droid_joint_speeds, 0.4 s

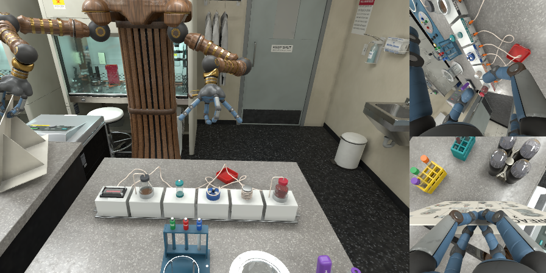R joints 61 97 -102 110 65 -87 -112, 704 -464 377, 24 -43 -87, -92 19 -35, 4, tips 0 -10 179, 11 0 179, -2 13 178, -13 1 177. L joints 85 66 -89 123 48 -76 57, 677 454 337, 57 5 -82, -76 -35 -55, 35, tips 0 28 163, 146 0 157, 0 -27 163, -145 0 158. Torso joints 492. Base. Camera 1704 433 812, -88 -1 -47, -2 100 2

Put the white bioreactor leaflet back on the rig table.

[0.01, 0.08, 0.10, 0.37, 0.02, 0.11, -0.21, 1.00, 0.000, 0.010, -0.005, -0.010, 0.000, -0.006, 0.003, -0.010, -0.006, 0.012, -0.002, -0.006, -0.01, 0.01, 0.01, 0.00, 0.01, -0.01, 0.01, 0.82, 0.000, 0.000, 0.000, 0.000, 0.000, 0.000, 0.000, 0.000, 0.000, 0.000, 0.000, 0.000, -0.009, 0.000, 0.000, 0.000]
